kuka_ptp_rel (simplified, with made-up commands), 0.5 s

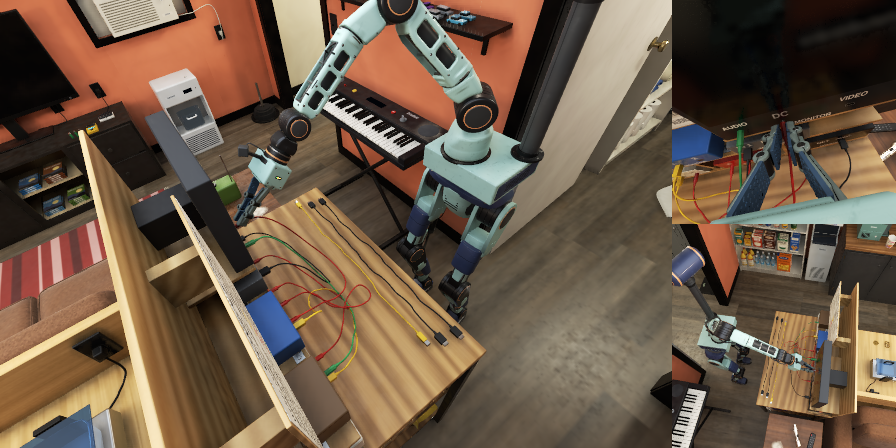R joints 44 36 32 100 -12 4 -12, 710 -179 280, 74 -2 -67, -2 -100 0, 10. Torso joints 429. Base. Camera 800 487 889, -32 -58 -74, -80 59 -11

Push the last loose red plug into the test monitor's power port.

PTP_REL {A1 -1.31, A2 1.09, A3 -0.85, A4 -2.19, A5 -0.02, A6 0.92, A7 0.15}
GRIP(0.0)
